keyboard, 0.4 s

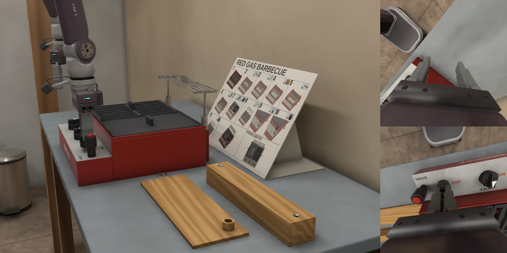R -277 327 1106, 1 100 0, -39 0 92, 11. L -434 261 1516, 0 100 -1, 54 1 84, 64. Base. Camera 439, 0 27 96, 100 2 0

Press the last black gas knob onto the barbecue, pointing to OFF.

R> a1 f9 s1 x11
